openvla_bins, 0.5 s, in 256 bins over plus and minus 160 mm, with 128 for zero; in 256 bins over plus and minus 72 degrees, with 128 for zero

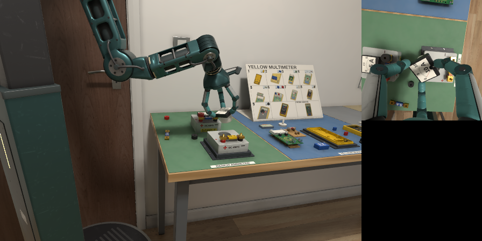R 155 -40 779, 28 88 38, -19 44 -88, 59, tips 0 -37 152, 33 19 152, -34 20 152. Base. Camera 352, 3 -94 -34

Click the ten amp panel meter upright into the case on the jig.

131 147 108 132 171 170 77 128 128 128 128 128 128 128 128 128 128 128 128
